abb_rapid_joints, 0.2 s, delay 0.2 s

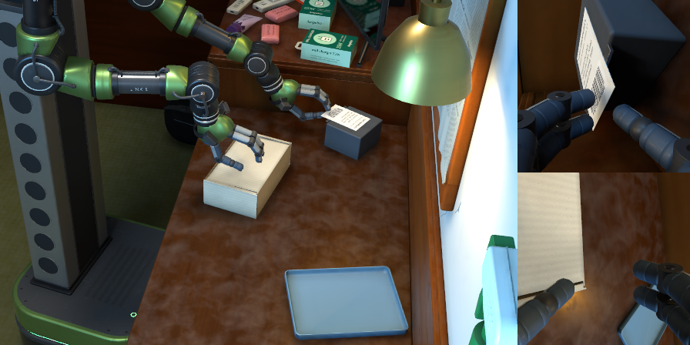R joints -22 -13 103 6 -84 14, 455 -71 853, 67 19 -72, 73 2 69, 48, tips 0 -33 146, 12 32 147, -12 32 146. L joints 12 -8 73 -1 -35 1, 538 322 779, 92 21 -34, -33 -7 -94, 15, tips 0 16 146, 12 -16 147, -12 -15 147. Torso joints 733. Base. Camera 916 -1475 1955, -23 76 -61, 94 33 4
T_ROB_R: MoveAbsJ [-21.7,-12.8,102.6,5.9,-84.4,13.5], vmax, fine, tool0;
T_ROB_R: g_MoveTo 47.6;
T_ROB_R: Set_thumb [0.0,-33.0,145.5];
T_ROB_R: Set_index [11.5,31.8,146.7];
T_ROB_R: Set_middle [-11.5,31.6,146.2];
T_ROB_L: MoveAbsJ [12.1,-7.8,73.1,-1.0,-35.0,1.5], vmax, fine, tool0;
T_ROB_L: g_MoveTo 14.8;
T_ROB_L: Set_thumb [0.0,16.5,145.7];
T_ROB_L: Set_index [11.5,-15.5,146.8];
T_ROB_L: Set_middle [-11.5,-15.3,146.6];
Set_torso [732.9];
Set_base [0.0,0.0,0.0];

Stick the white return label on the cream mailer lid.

T_ROB_R: MoveAbsJ [-21.8,-12.9,102.7,5.9,-84.4,13.5], vmax, fine, tool0;
T_ROB_R: g_MoveTo 47.9;
T_ROB_R: Set_thumb [0.0,-33.1,145.5];
T_ROB_R: Set_index [11.5,31.7,146.7];
T_ROB_R: Set_middle [-11.5,31.7,146.1];
T_ROB_L: MoveAbsJ [12.2,-5.6,71.1,-1.0,-35.3,1.4], vmax, fine, tool0;
T_ROB_L: g_MoveTo 0.0;
T_ROB_L: Set_thumb [0.0,8.6,145.7];
T_ROB_L: Set_index [11.5,-6.7,146.8];
T_ROB_L: Set_middle [-11.5,-7.6,146.7];
